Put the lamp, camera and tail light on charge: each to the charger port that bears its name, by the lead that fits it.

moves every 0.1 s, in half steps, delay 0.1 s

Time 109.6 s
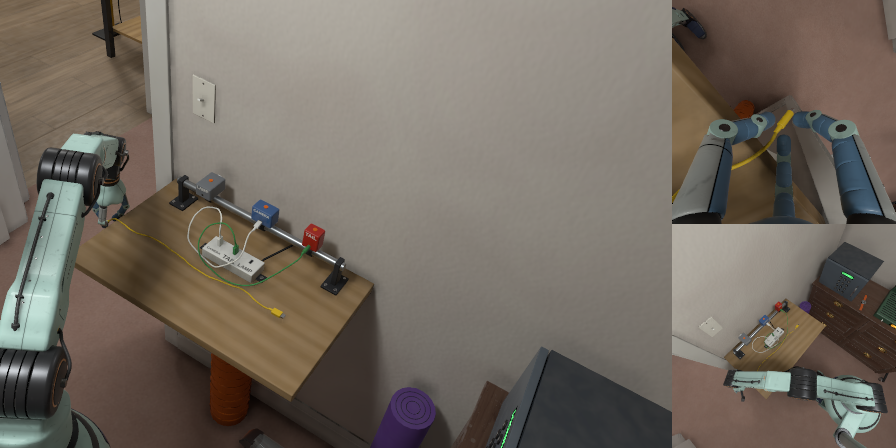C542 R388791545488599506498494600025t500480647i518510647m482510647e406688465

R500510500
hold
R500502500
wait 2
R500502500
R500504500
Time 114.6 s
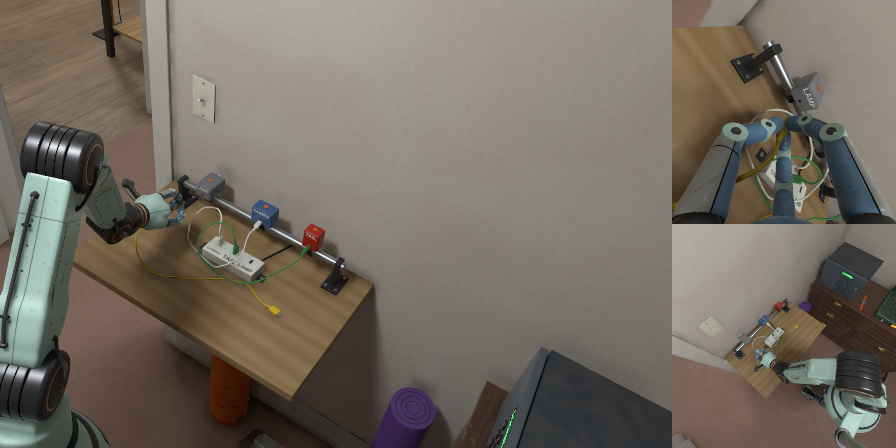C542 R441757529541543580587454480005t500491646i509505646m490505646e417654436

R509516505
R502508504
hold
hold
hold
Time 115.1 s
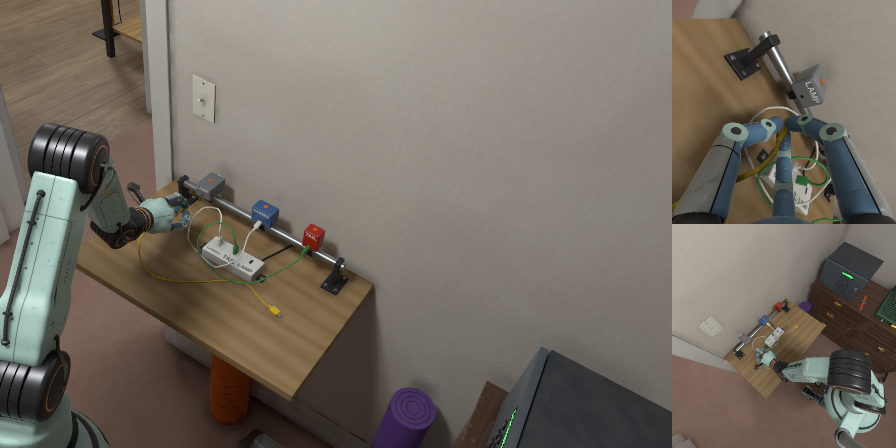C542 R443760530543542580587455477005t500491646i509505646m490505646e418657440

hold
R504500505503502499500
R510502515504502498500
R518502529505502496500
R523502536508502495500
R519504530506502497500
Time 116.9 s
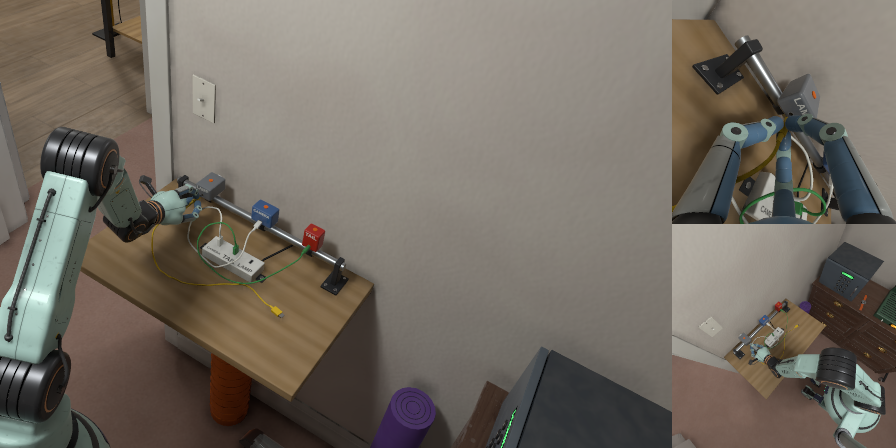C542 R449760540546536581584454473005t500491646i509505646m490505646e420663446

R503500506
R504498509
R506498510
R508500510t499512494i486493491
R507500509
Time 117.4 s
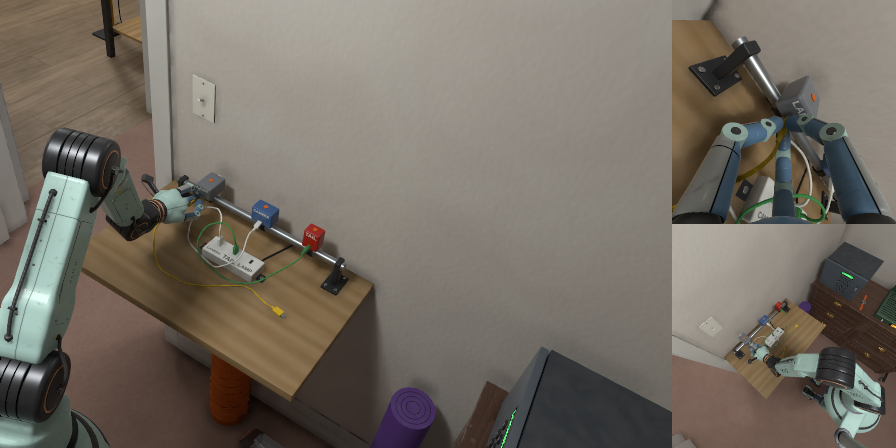C542 R450760542545536582585454473005t500490646i509505645m490504646e421663446

hold
hold
R507500509
R509500512
R510500515t499512494i487493493
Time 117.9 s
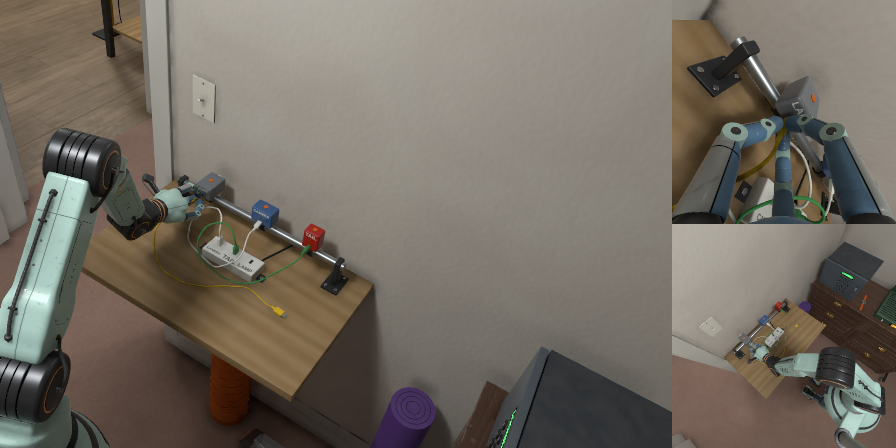C542 R450760542545536582585454473005t500490646i509505645m490504646e421663446

R511500516
hold
hold
hold
hold
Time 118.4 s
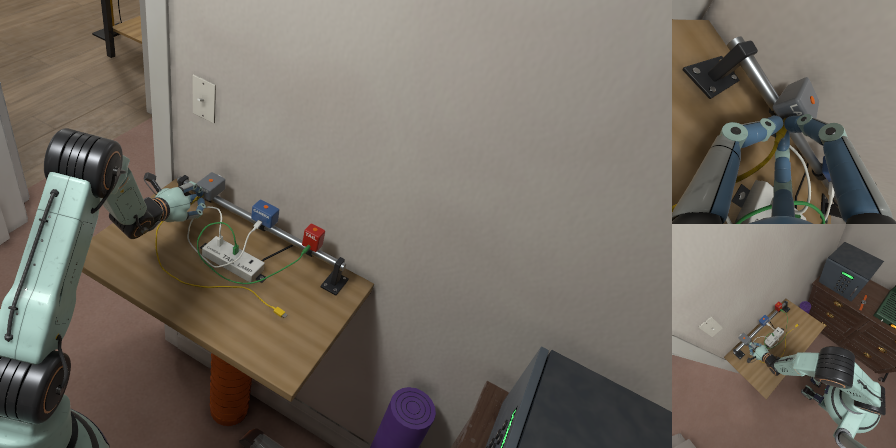C542 R451760543545536582585454473005t500490646i508505645m490504646e421664447

R503500506
R502500501
R501500498t499513494i488493493m517492490
R499500497t499513493
Rt499513493
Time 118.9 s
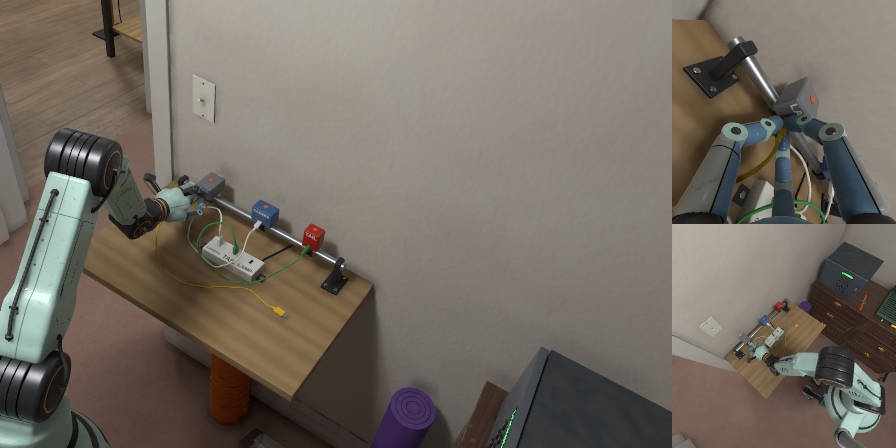C542 R451760543545536582585454473005t500490646i509505646m490504646e421664447

Rt499513493
Rt499512493m517490489
Rt499512493
Rt499509495i490494494m513493492
R500500500t500503499i497498498m505497498
Rt500499500i501501500m499501500
Rt500497500i503502500m497502500
R500500500t500495500i504502500m496502500
R498498496t500489500i509505500m491506500
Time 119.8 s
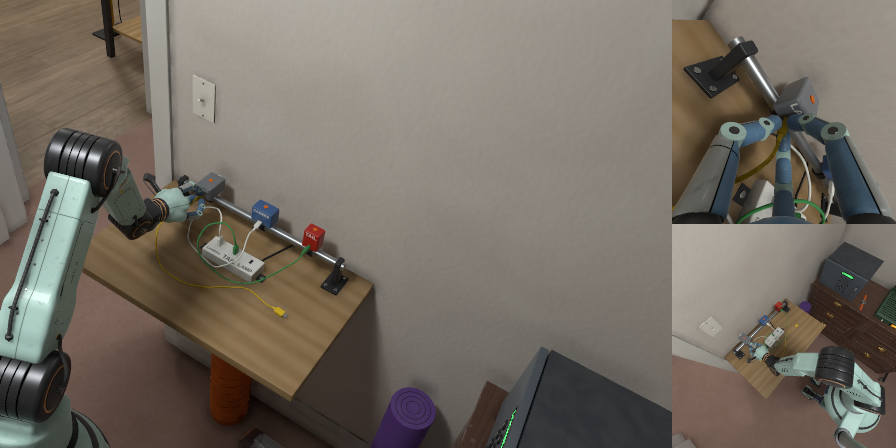C542 R451760543545536582585454473010t500487646i511506646m488506646e421664447

R494496490t500491500i507504500m493505500
R491488483m496503500
R487478479
R481466473
R480456467
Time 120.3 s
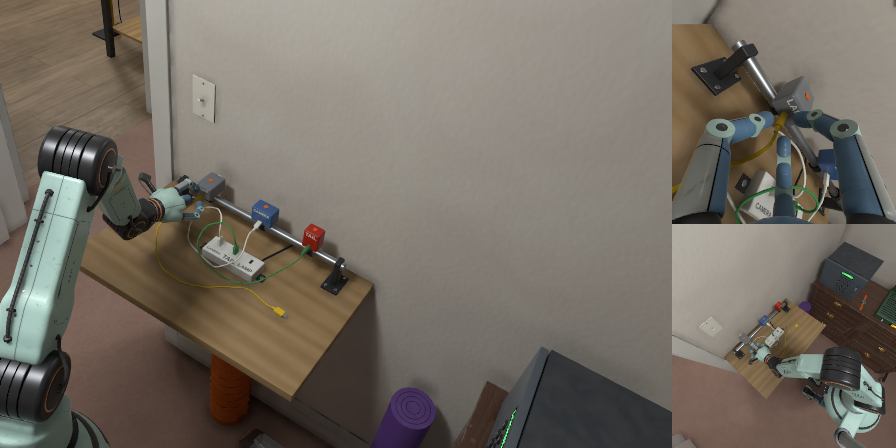C542 R448756539545536582585454473028t500478646i519511646m481511646e420661444

R481448466
R483450469
R489470484
R498490496
hold
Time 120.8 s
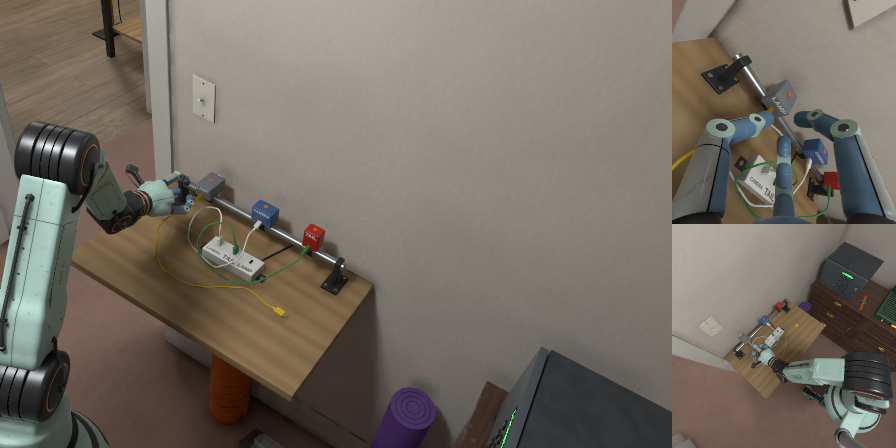C542 R444745532545536582585454473028t500478646i519511646m481511646e417651433

hold
R509500489494498494500t500494500i506504500m494504500
R520500477487494490500t500486500i513508500m488508500
R539498458474488485500
R553498441464484479500
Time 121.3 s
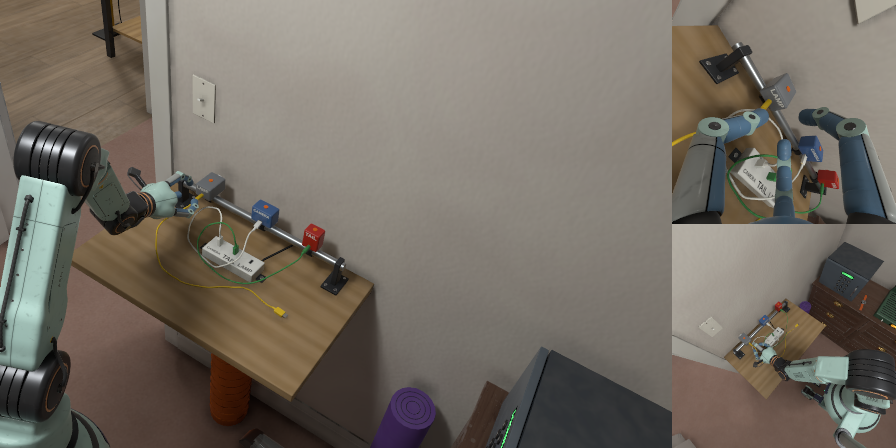C542 R447746528545539580583448480046t500468647i527516646m474515646e418650430

R564498431455478474500
R567498430450472471500
R569498434450472478500m499500500
R572502440452476491500
R578504442457482507500
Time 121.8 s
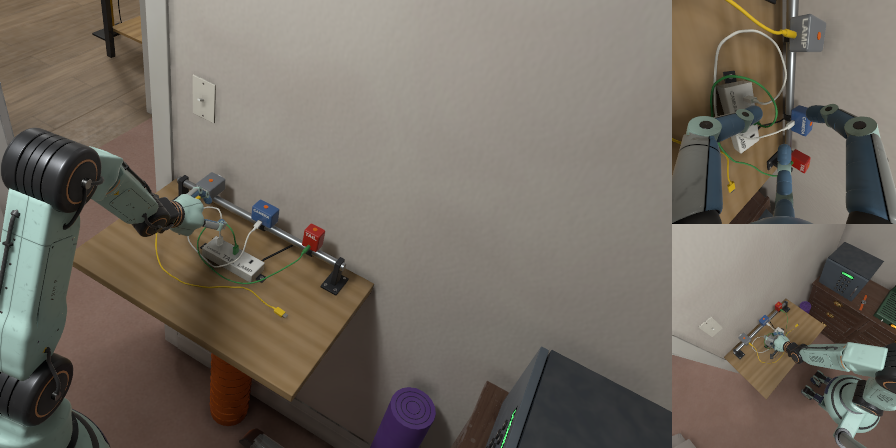C542 R465746510539562568568431524057t500464646i532519646m469518646e422642414

R585504438458486520500
R584506440458480520500
R575508444462472513500
R560506457465456500500
R544504468469442489500
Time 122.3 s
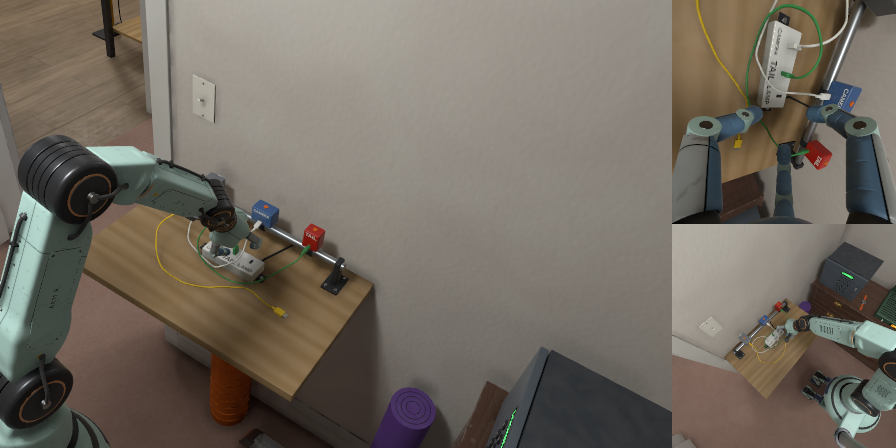C542 R485748494518587546563454562057t500464646i532519646m468518646e429642410

R535504476474438485500
R530502481477436484500
R530504481477432484500
R530504481478428487500
R531502479478428490500
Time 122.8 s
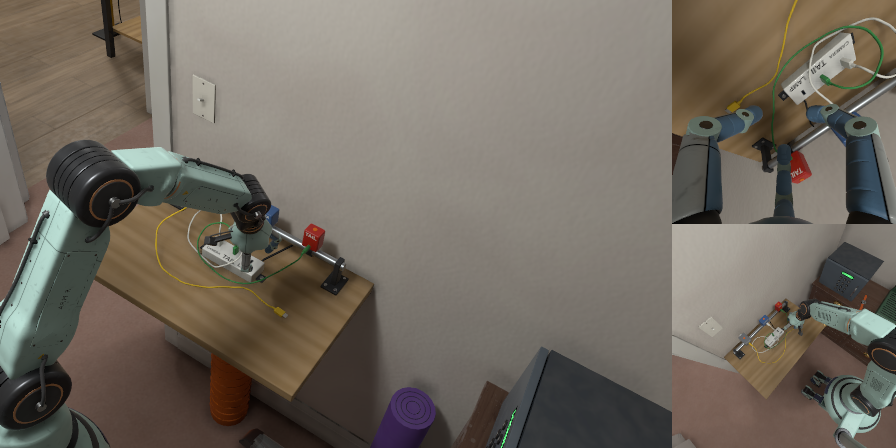C542 R494749487507595531507469595057t500464646i532519646m468518646e437646414

R531502479479426492500
R531502479481426493500
R530504481480428495500
R527510481483434497500
R524518484485440498500
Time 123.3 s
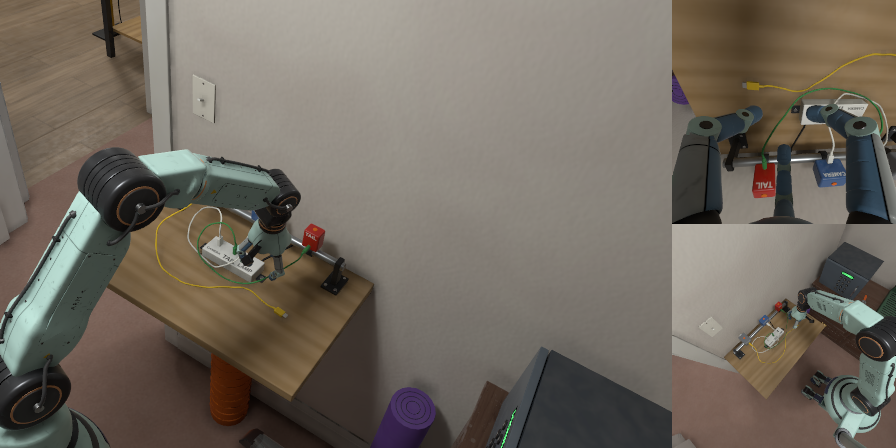C542 R502749481497599513441488580057t500464646i532519646m468518646e445651419

R516534489488456500500
R508548495493474500500
R503556499497488501500
R500554500
R500542500
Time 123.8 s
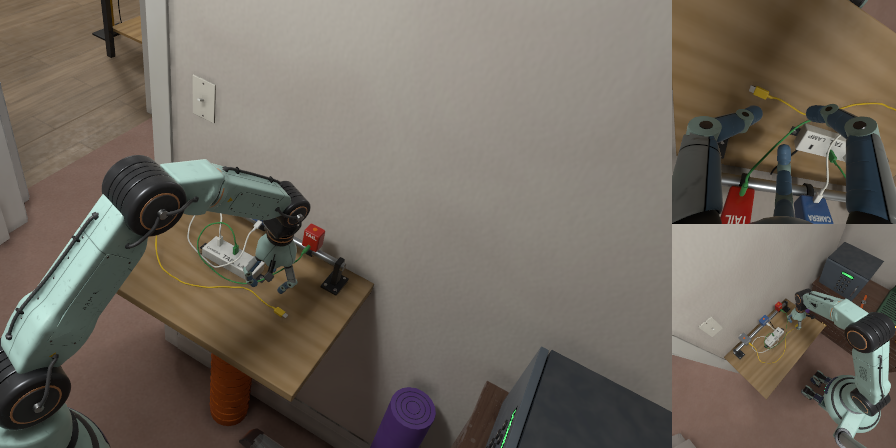C542 R505761478494600505421493560057t500464646i532519646m468518646e452658424

R497526501
R497512501
hold
hold
hold
R505508499
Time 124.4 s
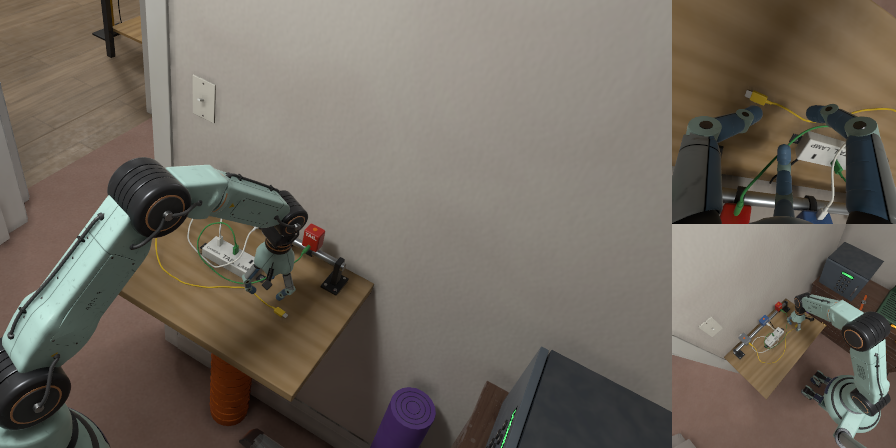C542 R505766478494600505421493560057t500464646i532519646m468518646e453660425

R510520499500498500500
R517534498
R523544497500496500500
R524548495
R519546495499496497500
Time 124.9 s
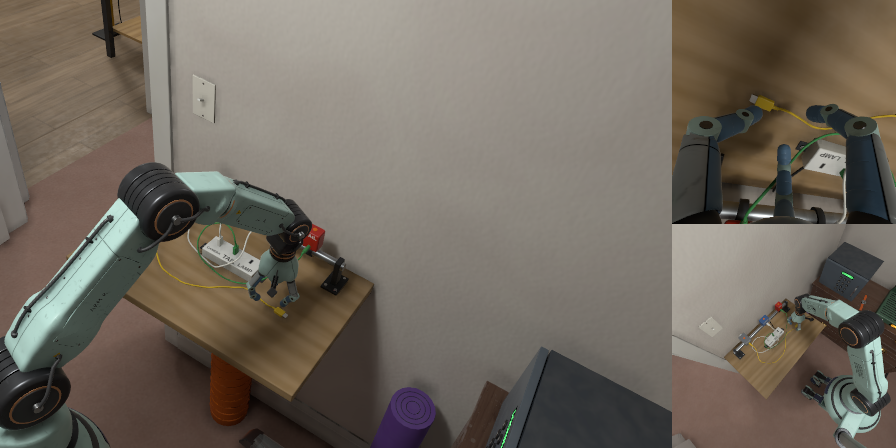C542 R508773478494600504420493559057t500464646i532519646m468518646e457664427

R511536497
R505524499
R503512499
R500508500
hold
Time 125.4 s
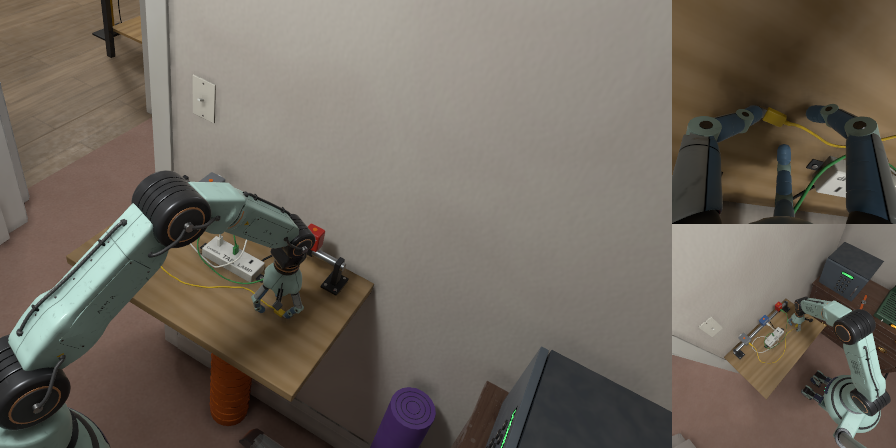C542 R511781477495600504419494558057t500464646i532519646m468518646e461668429

hold
hold
R500502500
hold
R500502500
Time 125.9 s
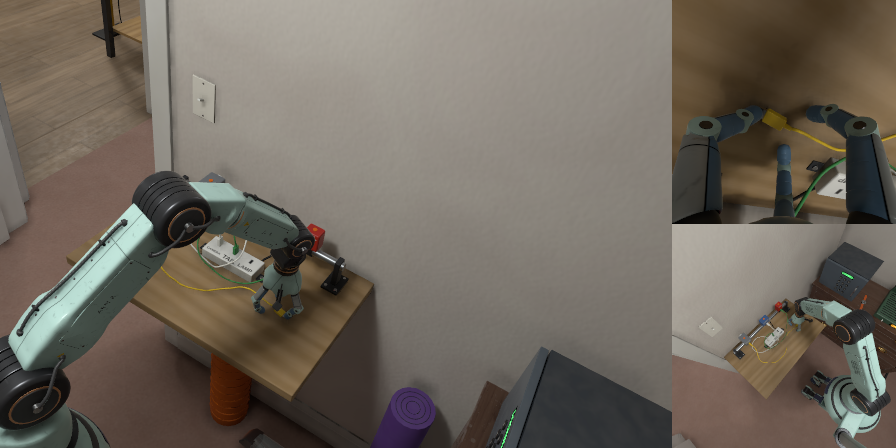C542 R511782477495600504419494558057t500464646i532519646m468518646e461669430

hold
hold
R500502500
R500504500
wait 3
R499500502
Rt500499501
R500500500
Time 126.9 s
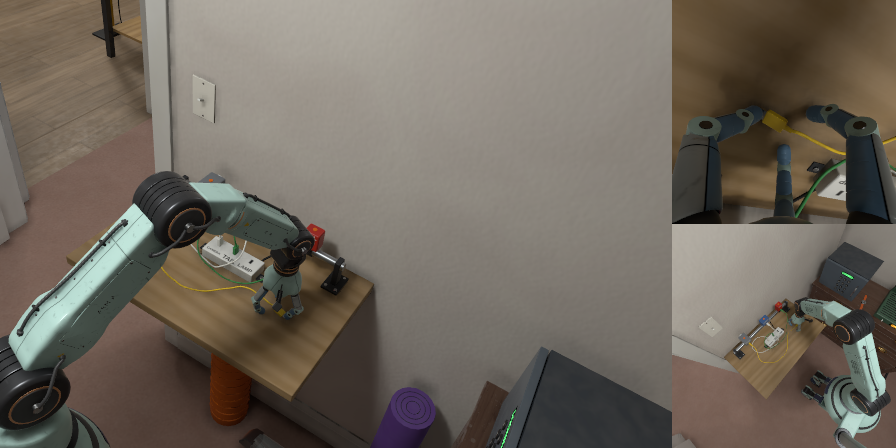C542 R511782477495600504418494558057t500464646i532519646m468518646e461669430

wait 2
Ri491495500m509495500
Ri492495503m508495503
Ri492495502m508495502
Ri492495502m508495502
Ri490494500m511494500
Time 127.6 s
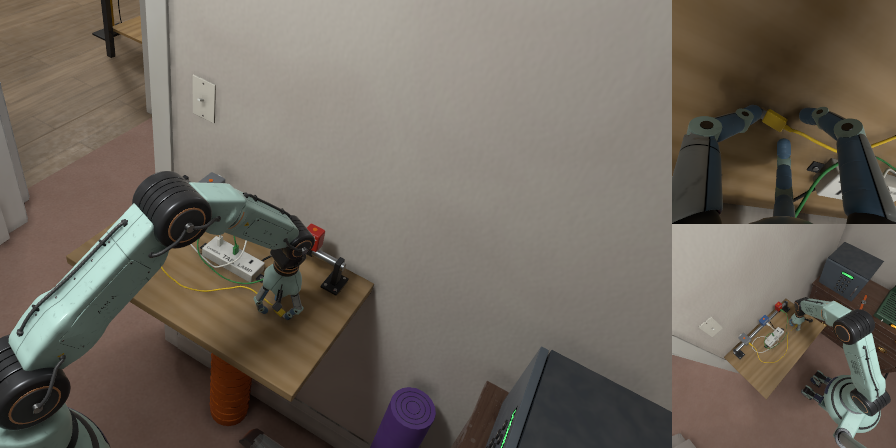C542 R511782477495600504419494558045t500463647i524514648m476514649e461669430

Ri489494499m512493498
Ri489493498m511494497
hold
hold
Ri495497498m503498499
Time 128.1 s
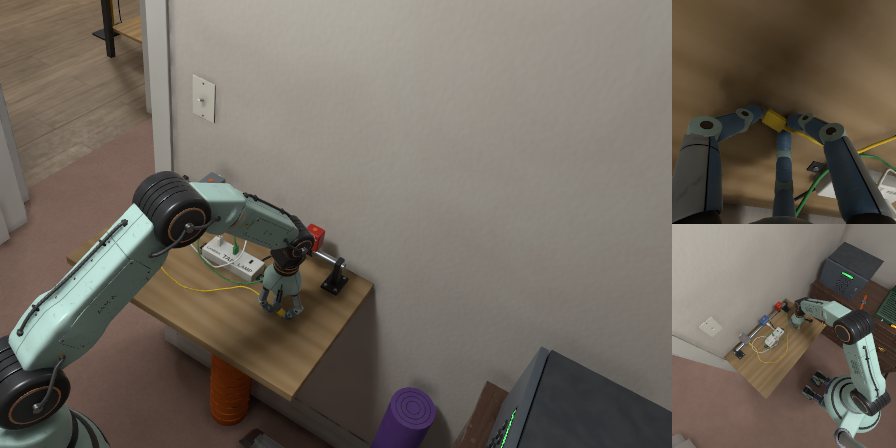C542 R511782477495600504418494558026t500463647i511506648m490506647e461669430

Ri493496497m504497499
Ri492496496m505497499
Ri491495495m506496498
R500500500492500490500i491495494m506496497
R497498501482500475500i491495494m506497496
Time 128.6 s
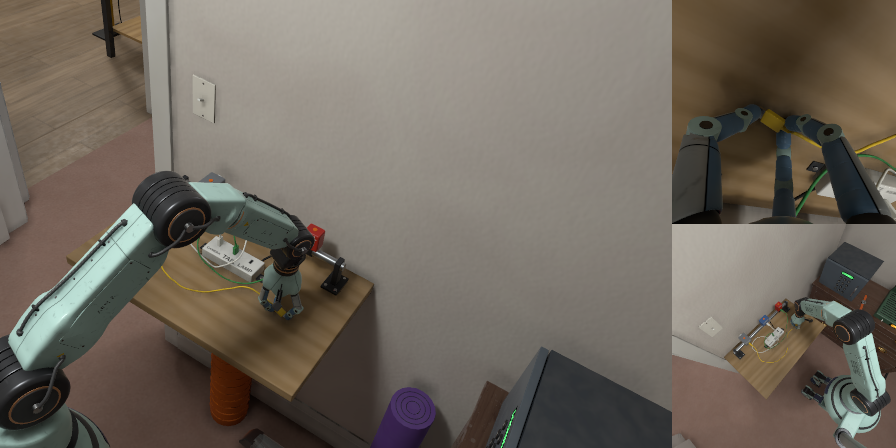C542 R512782477496600503418495558023t500462647i509505647m491504647e461669430

R495496504479500469500
R495494504477500468500i502504502m501504499
R496496502477500468500i503507503m501506500
R496496502477500468500i504509504m502507500
R495496504477500468500
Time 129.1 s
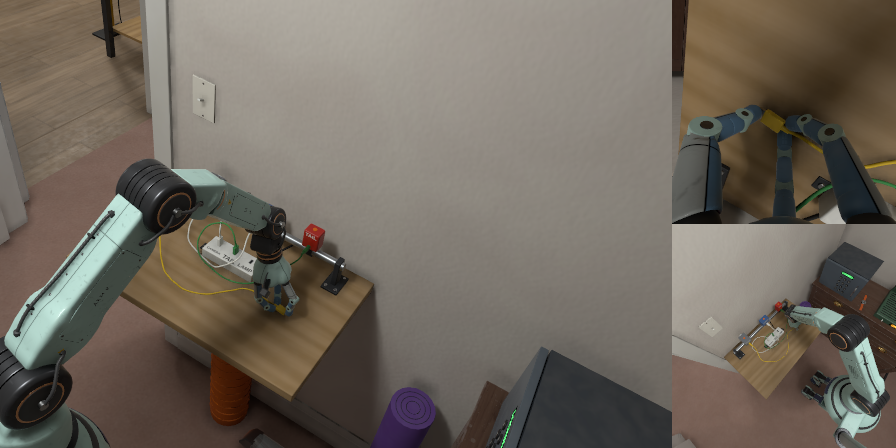C542 R511781477524596483422529555025t500463647i510507648m491507647e453667435

R495496504477500468500i499500500m501500500
R495498504478500466500i498495498m500496500
R498500503481500473500m499496500
R499500502489500484500i498496498m499497500
Rm500498500
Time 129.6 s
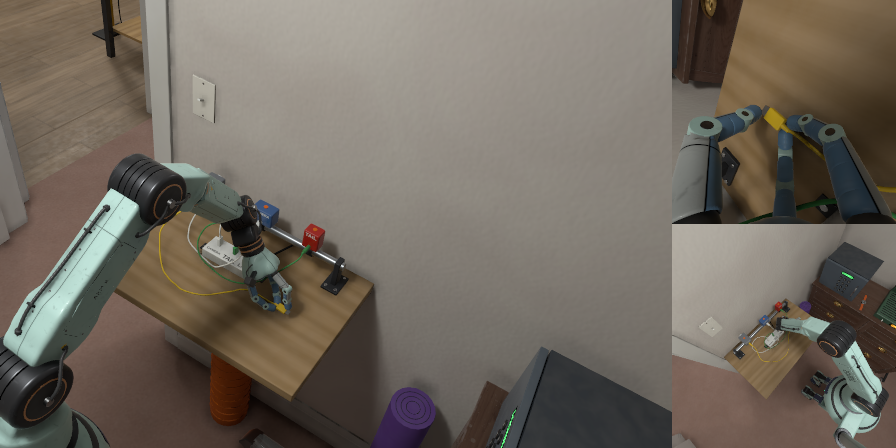C542 R511780478548581466434558547024t500463647i510506648m492506647e448671443

hold
hold
R500498500498500496500
R501496498497500494500
R501498498498500496500
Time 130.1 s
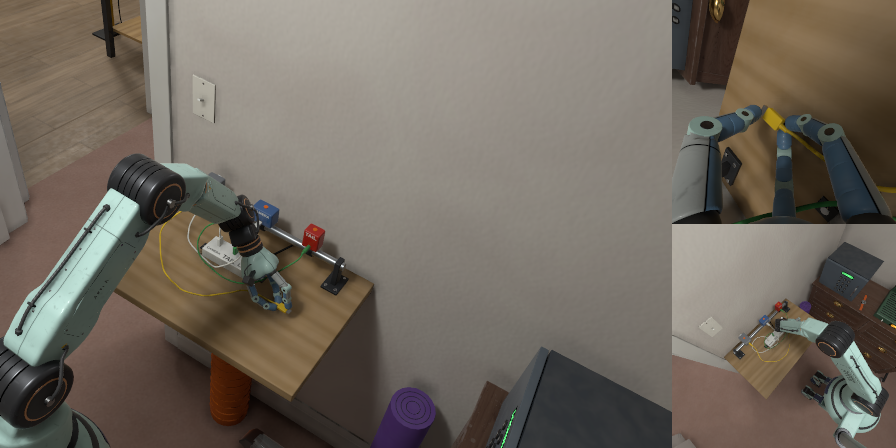C542 R511780478550579465436561546023t500463647i509505647m491505647e447672444

hold
R500500500
hold
Rt500507499i495497500m505497500
hold
Rt500506499i495497499m501499499
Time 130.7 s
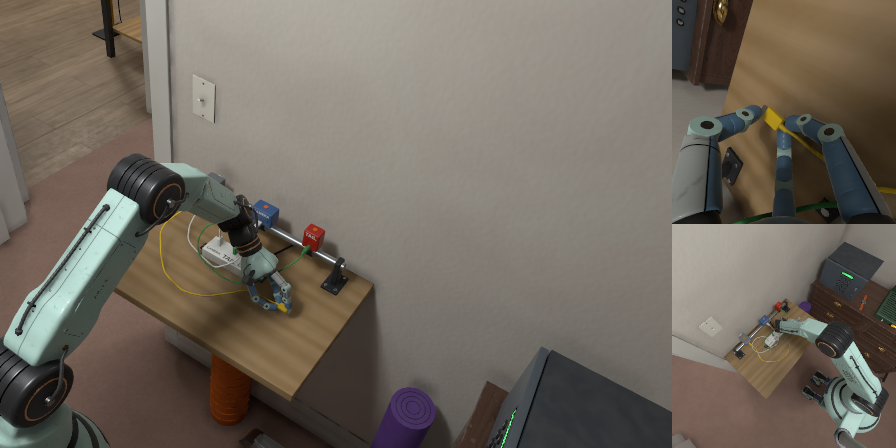C542 R511779477551578464436562546021t500464647i509505647m492505647e447672444

Rt500505500i499500499
Rt500505500
Rt500505500i500501499
Rt500505500
Rt500505500
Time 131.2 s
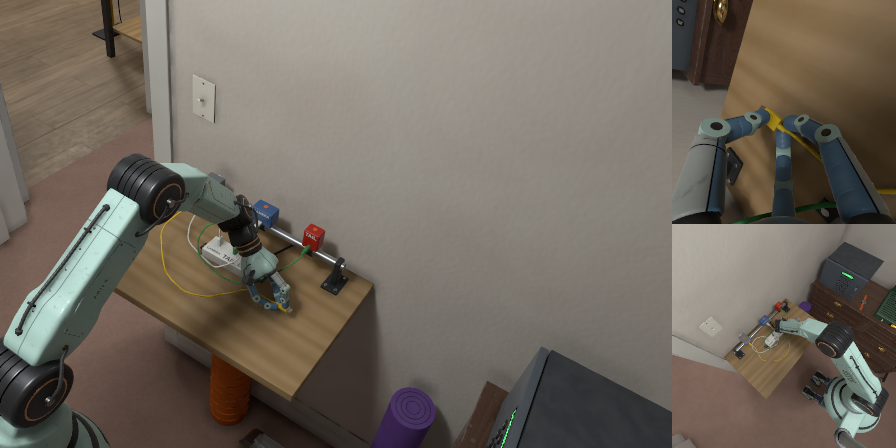C542 R511779477551578464436562546013t500474646i508504647m492504647e447672444

Rt500505500
Rt500505500
Rt500505500
Rt500501499i498499499m502499499
Rt500504498i493496497m507496497
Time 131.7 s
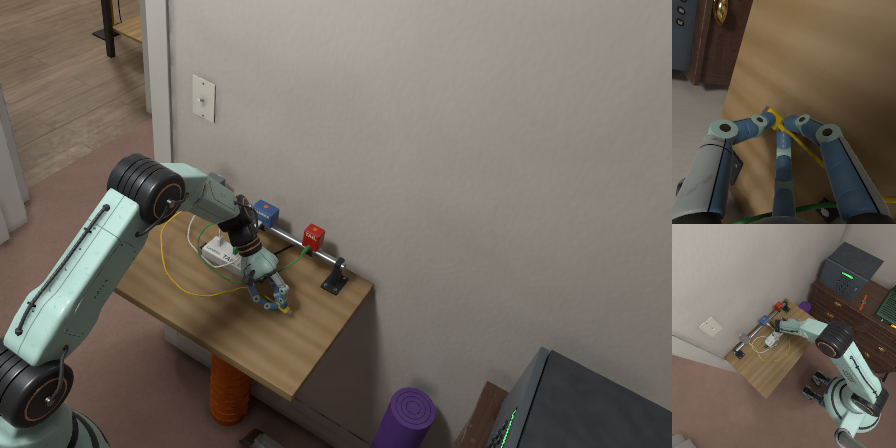C542 R511779477551578464436562546009t500481647i508504647m492504647e447672444

Rt500505498i491495496m509495496
Ri491496496
hold
Rt500504499i492497496
hold
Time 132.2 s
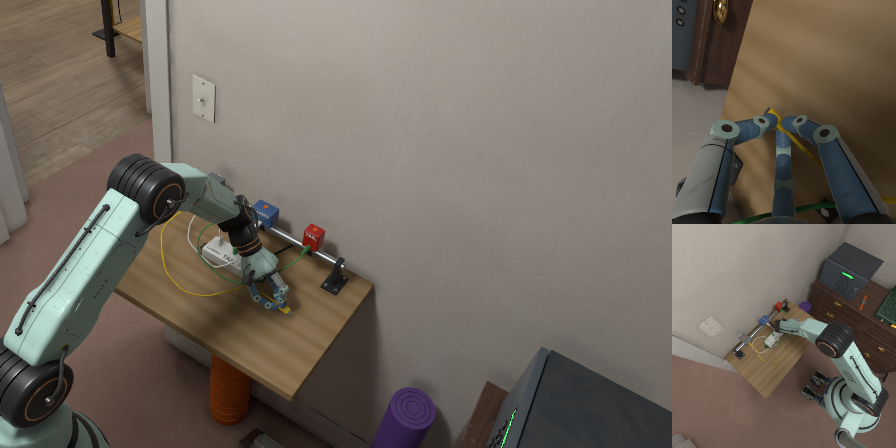C542 R511779477551578464436562546005t500483646i506502647m494503647e447672444

hold
R500498500t500506497i490495494m510495494
R500492500t500507497i489495494m511494494
R499480502
R496468502501502503500
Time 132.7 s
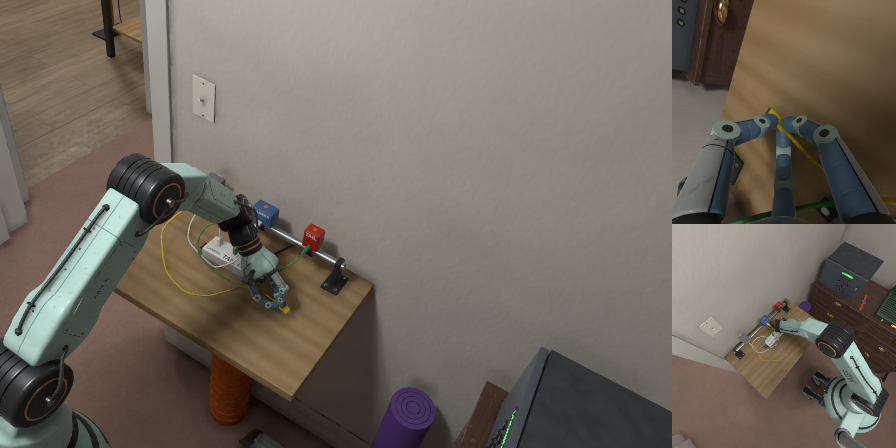C542 R511779477551578465436562546004t500484646i506502646m494503647e447672444

R490452506500504512500
R482440510501508522500
R471432518505510535500
R461428526510510550500
R460436532515506557500
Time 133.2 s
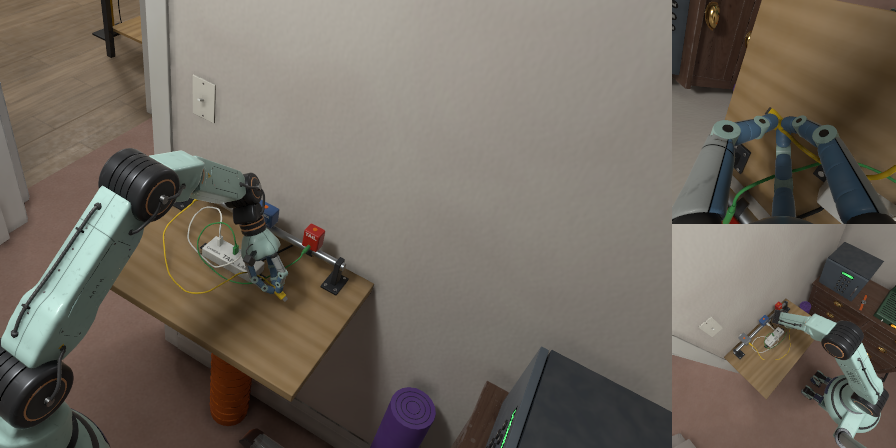C542 R507765480536586464430551550003t500484646i506502647m494503647e445666439

R462448538520502561500
R465462547525494564500
R469474556529488566500
R473486558534484561500
R477496556535482555500
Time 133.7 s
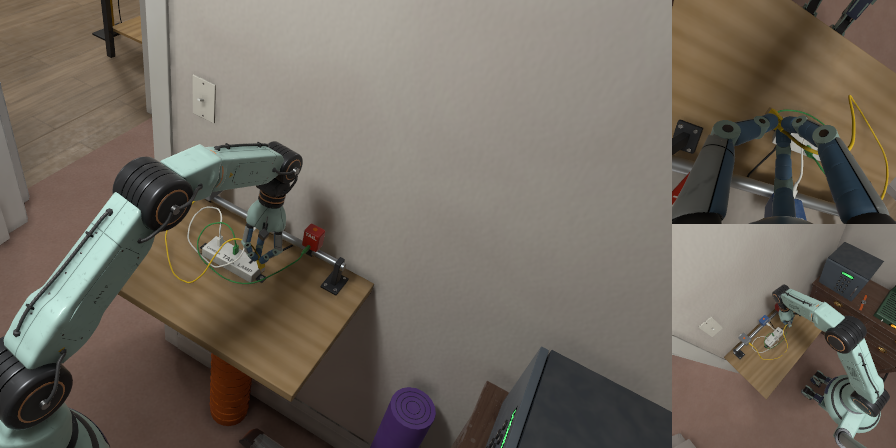C542 R495752492484597482415496552003t500484646i505502647m494503647e453670438

R482508550531482546500
R488520544527486537500
R496530535518492525500
R502538524511496513500
R506542517
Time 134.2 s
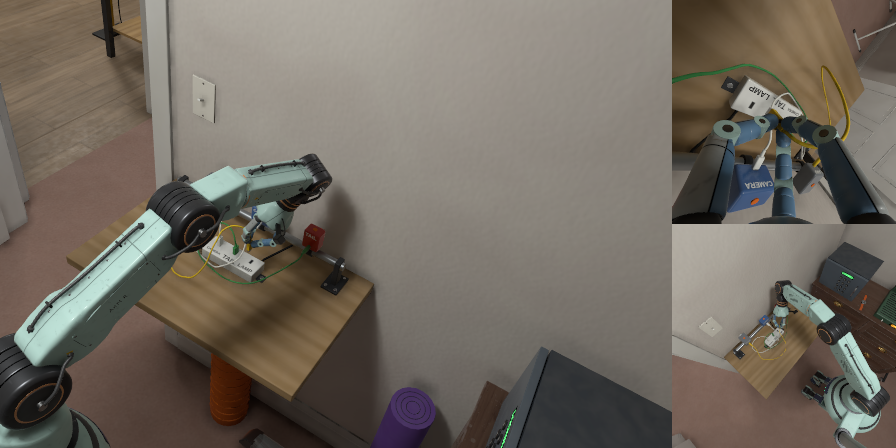C542 R490754505450587501418453533003t500483646i505502647m494503647e464685442

R506538513
R504528509500500500500
R503518506
hold
hold
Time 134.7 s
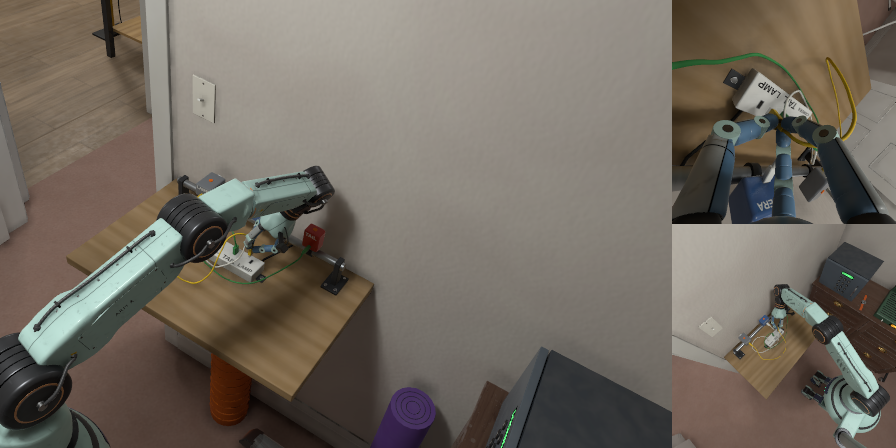C542 R491763509448586502419450532003t500483646i505502647m494503647e466693444

hold
R496508500504500486500
R494516499506502474500
R493514496503502479500
R498512496
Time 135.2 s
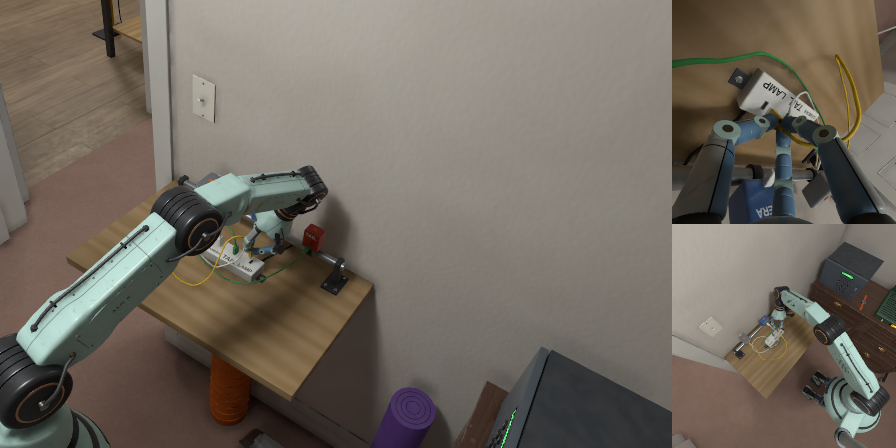C542 R491765509457590504415458531003t500483646i505502646m494503647e463686443

R502512501
R502510501
R500508500
R500506500
R500506500
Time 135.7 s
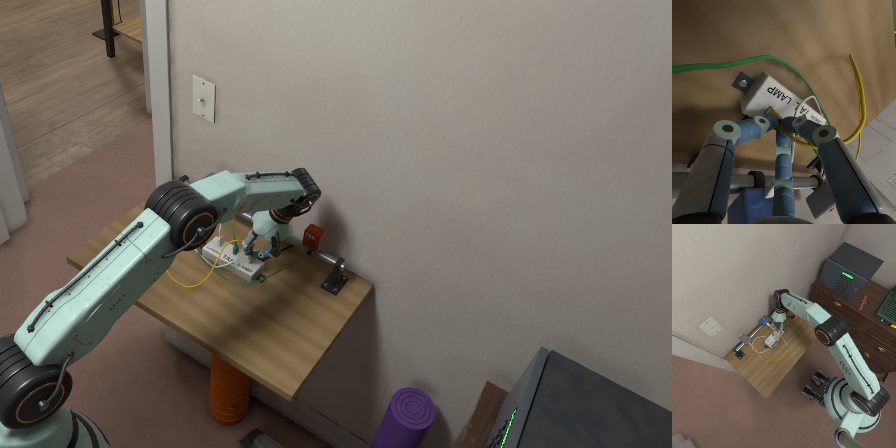C542 R491768509460592505414461531003t500484646i505502646m494503647e462685443

R500508500
hold
hold
hold
R499508502
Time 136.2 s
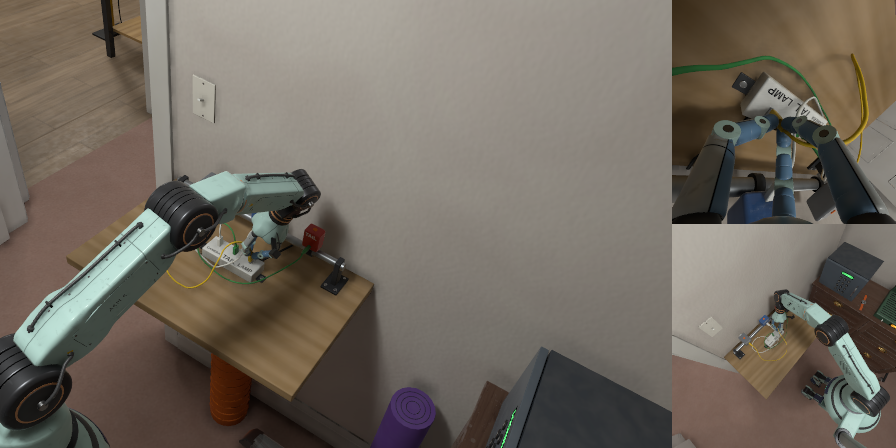C542 R491769508460592505414461531003t500484646i505502646m494503647e462685443

R501514503
R501518503
R501520503
hold
hold
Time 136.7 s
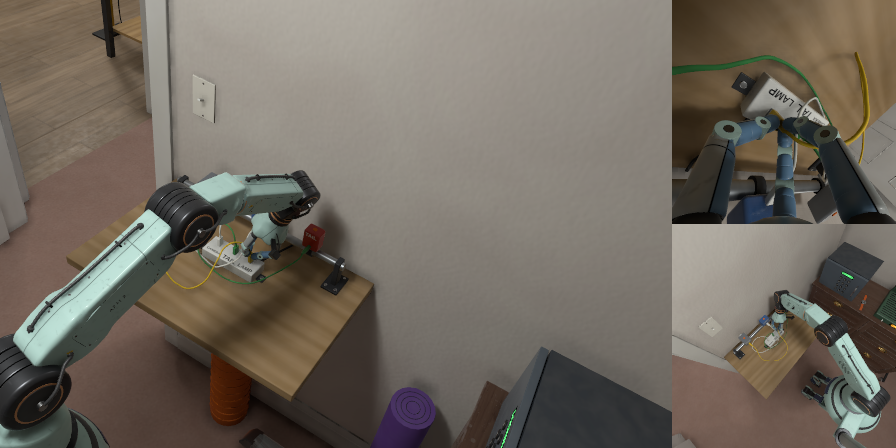C542 R491770509460592505413461531003t500485645i505504646m495504647e462686444

hold
hold
R500506500
R500500500
R499498502
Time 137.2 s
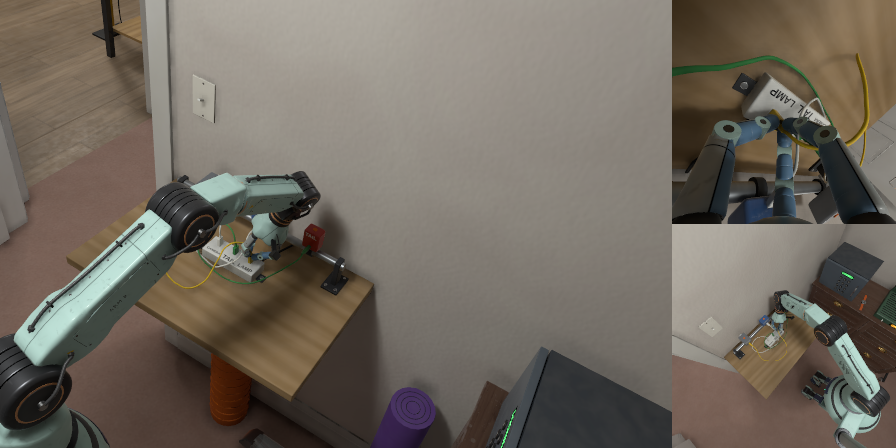C542 R491770509460592505414461531003t500485646i505503646m494504647e462686444

R499496502
R500494500
hold
R500496500
hold
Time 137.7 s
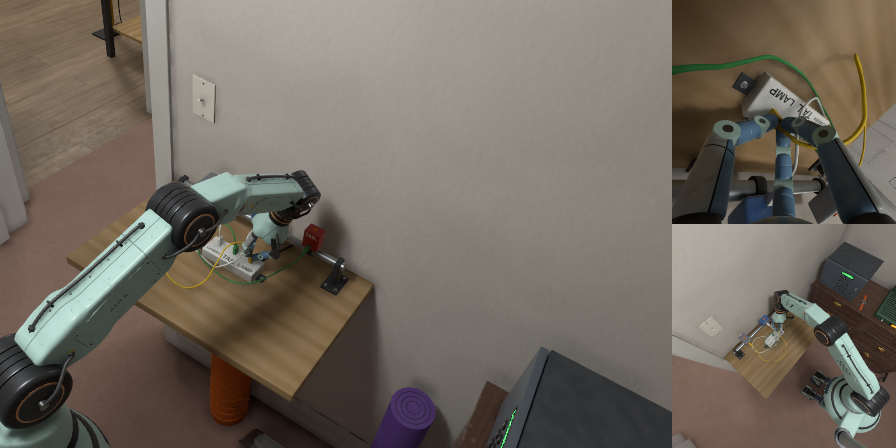C542 R491770509460592504414461531003t500483646i505502646m494502647e462686444

hold
R500498500t500504498i496498496m505498496
R500500500t500499499i506505499m495504498
Rt500495500i513509500m488508500
R500496500t500495501i514509501m487508501
R500494500t500496501
R501492498i505502501m493504501
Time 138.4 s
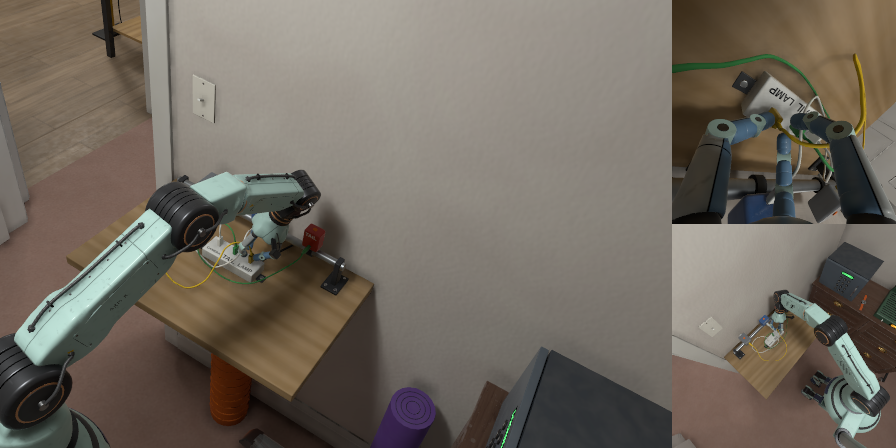C542 R491769509460592505414461531024t500479647i517510646m484509646e462686444

R503488495m498501500
R503482490
R505474484
R507468476t500501500
R510456467i499500500m501500500
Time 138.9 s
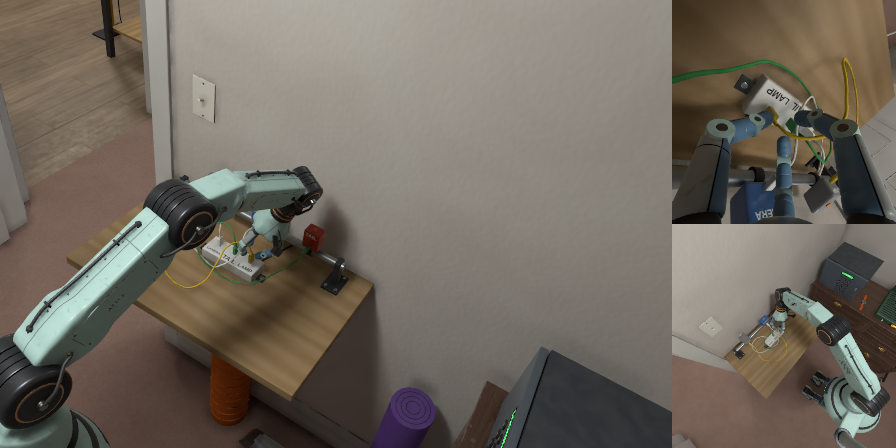C542 R492764506460592505414461531029t500477647i520511647m480511647e462683442

R510452464
R505468475
R501490491
R500500500
hold
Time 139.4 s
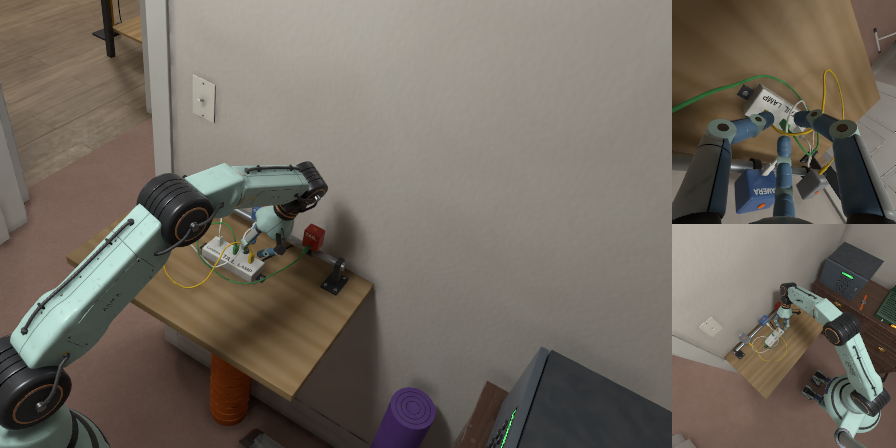C542 R493756500460592505414461531028t500478647i519511647m481511647e461676437

R500498500
R501490498
R503480495
R504466489
R504452481
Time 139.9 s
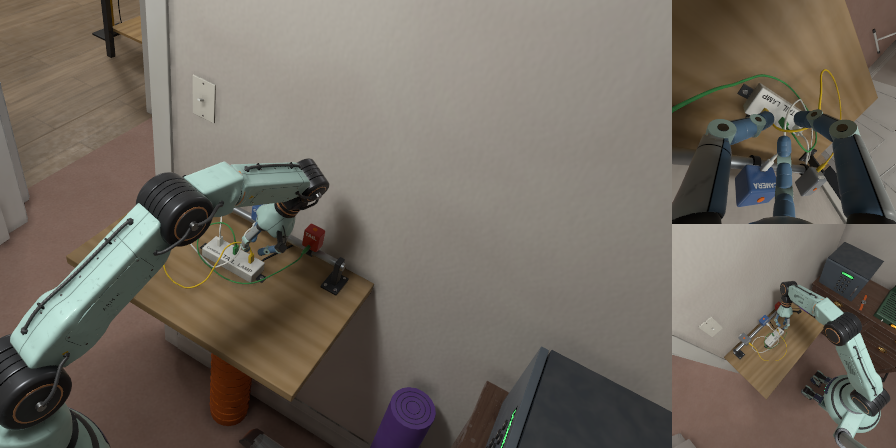C542 R494753499460592504414461531028t500478647i519511647m481511647e461675436

R507436472
R509428461
R511434458
R512446460
R510462471
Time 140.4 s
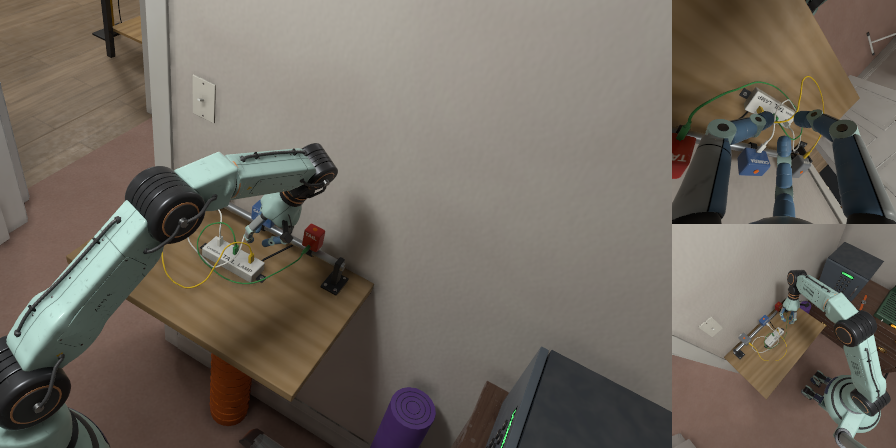C542 R496736490460592505413461531028t500478647i519511647m481511647e458667430

R505474480
R501488491
R499496497
hold
hold
R500502504497506498500t500494500i505503500m495502500
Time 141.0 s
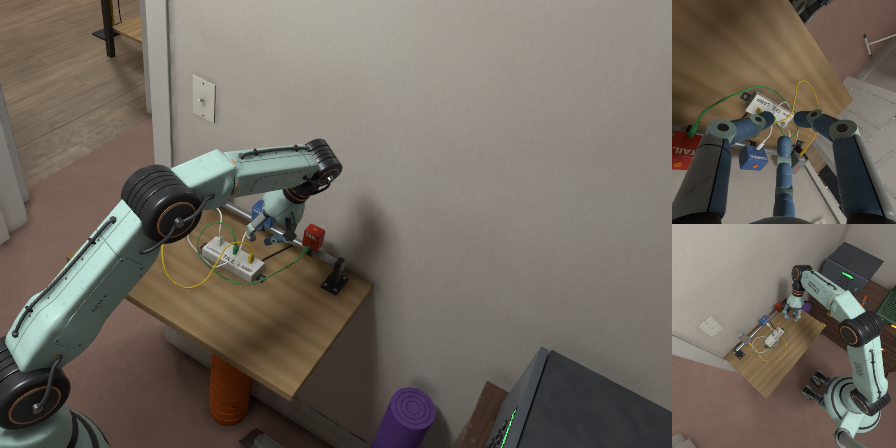C542 R497731486460592504414461531028t500478647i519511647m481511647e457664427

R498502511491518495500t500491500i507504500m493504500
R493504519483534493500t500493500
R491506527478548490500
R490508533476558486500
R487508534475566483500
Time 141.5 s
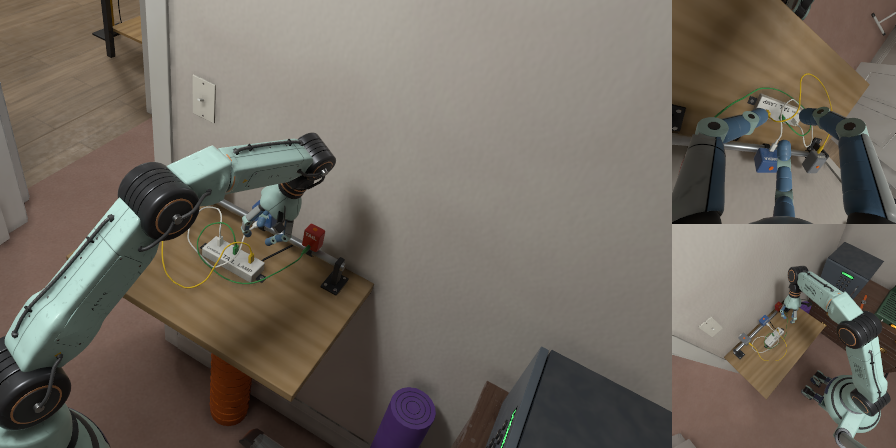C542 R496732490466594503422470556043t500470647i525514647m475515647e456664429

R486508536477570484500
R487508539480572483500
R489510538482572483500
R488510537485574482500
R488508537488574481500
